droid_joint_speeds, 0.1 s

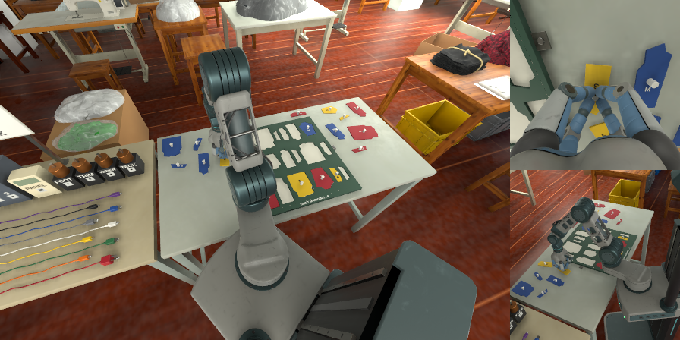R joints 37 -12 24 121 0 36 -31, 496 -244 25, 0 -1 -100, 99 10 0, 9, tips 0 -13 158, 14 0 158, 0 16 158, -14 0 158. Torso joints 580. Base. Head -48 54. Camera -11 109 722, 39 -44 -81, -74 -67 0

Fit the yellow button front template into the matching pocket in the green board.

[0.00, 0.00, 0.00, 0.00, 0.00, 0.00, 0.00, 1.00, 0.000, 0.064, -0.052, -0.098, 0.000, -0.086, 0.000, -0.098, -0.082, 0.098, 0.000, -0.081, 0.000, 0.000, 0.000, 0.00, 0.00, 0.00]
